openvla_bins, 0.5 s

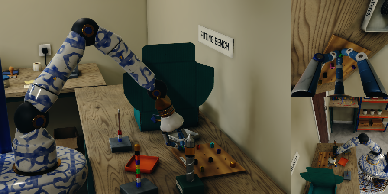R 138 187 1661, 38 85 36, 89 -45 11, 8, tips 0 -8 146, 13 7 148, -12 6 148. Base. Camera 1554, -3 -96 -30

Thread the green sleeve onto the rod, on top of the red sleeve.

108 71 116 130 132 126 0 128 128 128 128 128 128 128 128 128 128 128 128
